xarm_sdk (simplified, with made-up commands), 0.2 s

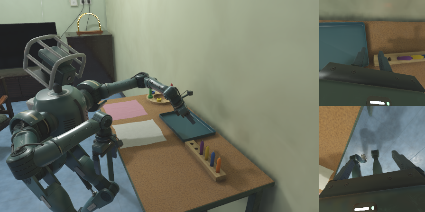R 388 -152 929, 0 0 -100, 0 -100 0, 110. L 622 337 945, 53 30 -79, 49 -87 0, 38. Base. Camera 920 -861 1613, -34 83 -43, 92 39 1
right.set_servo_cartesian([387.8, -152.3, 928.7, -179.9, -0.1, 0.0])
right.set_gripper_position(850)
left.set_servo_cartesian([621.9, 337.4, 944.9, -179.9, -37.7, 29.5])
left.set_gripper_position(293)
base.move(0.0, 0.0, 0.0)

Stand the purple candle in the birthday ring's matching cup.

right.set_servo_cartesian([387.7, -152.3, 928.3, -179.9, 0.0, 0.0])
left.set_servo_cartesian([653.1, 281.1, 943.4, -179.8, -37.7, 25.4])
base.move(-0.1, 0.0, 0.0)
